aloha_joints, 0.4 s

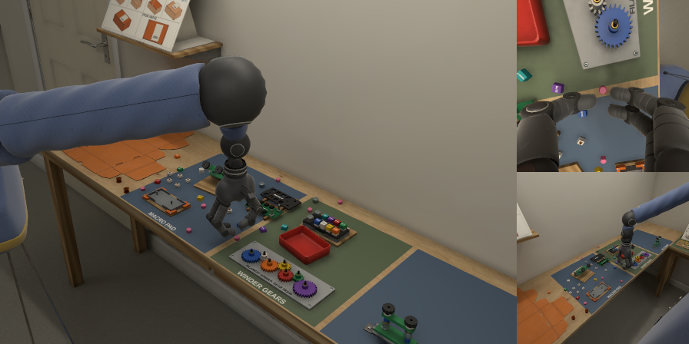R joints 108 34 -124 114 -63 5 -19, 688 -178 831, -1 0 -100, -100 -9 1, 17, tips 0 -20 159, 15 19 160, -15 19 160. Torso joints 647. Base. Camera 225 -1320 1699, 37 79 -49, 91 -41 1
[1.888, 0.602, -2.162, 1.985, -1.103, 0.080, -0.334, 0.11, 0.000, -0.020, 0.159, 0.015, 0.019, 0.160, -0.015, 0.019, 0.160, 0.647, 0.000, 0.000, 0.000]

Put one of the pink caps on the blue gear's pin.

[1.872, 0.602, -2.164, 1.988, -1.093, 0.055, -0.331, 0.11, 0.000, -0.021, 0.159, 0.015, 0.019, 0.160, -0.015, 0.020, 0.160, 0.647, 0.000, 0.000, 0.001]
